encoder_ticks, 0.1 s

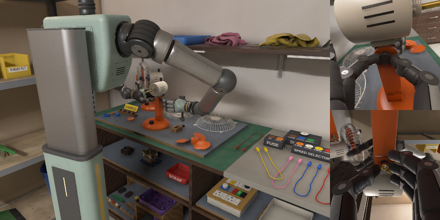R joints 44 53 -89 86 13 47 -40, 529 -98 947, 23 97 0, -97 23 -8, 13, tips 0 -16 144, 23 14 146, 0 14 146, -23 14 146. L joints 54 28 -81 58 -32 66 105, 551 -9 958, -18 -98 2, -95 17 -26, 14, tips 0 17 144, 23 -87 142, 0 -15 146, -23 -87 142. Torso joints 808. Base. Camera -755 -717 1369, 85 42 -31, 43 -90 -2
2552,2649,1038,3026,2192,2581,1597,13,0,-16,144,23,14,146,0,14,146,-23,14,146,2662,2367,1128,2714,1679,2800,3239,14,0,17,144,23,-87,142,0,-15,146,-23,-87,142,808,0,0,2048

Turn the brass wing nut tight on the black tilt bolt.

2590,2642,979,3010,2250,2586,1336,13,0,-16,144,23,14,146,0,15,147,-23,15,146,2661,2368,1130,2714,1680,2799,3240,0,0,-10,129,23,-89,140,0,28,118,-23,-89,140,808,0,0,2048
